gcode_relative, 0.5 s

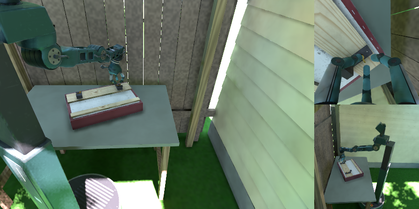R 640 119 131, 23 5 -97, 95 -21 22, 27, tips 0 -22 152, 18 11 152, -19 11 153. Base. Camera -319 -678 819, 73 35 -59, 46 -89 5

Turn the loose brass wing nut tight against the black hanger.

G91 G1 X-7.8 Y2.6 Z-11.1 A-9.9 B3.1 C45.8 S26.7
